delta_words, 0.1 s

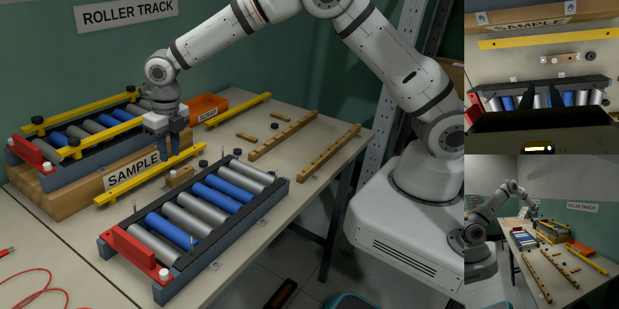R -148 485 788, 0 100 0, 63 0 77, 28. Base. Camera 622, 1 52 85, 100 -2 0

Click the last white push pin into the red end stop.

R left 5 down 21 away 46 tipaway 0 B500500500
